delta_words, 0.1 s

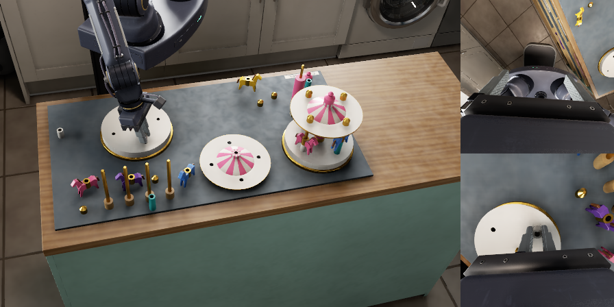R -179 1207 1070, 19 98 -5, -25 0 -97, 17. L 70 853 1594, 0 100 0, -43 0 -90, 110. Base. Camera 1276, 4 76 64, 100 -6 0

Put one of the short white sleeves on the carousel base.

R down 5 near 1 open 13 L right 0 tipaway 0 B500500500
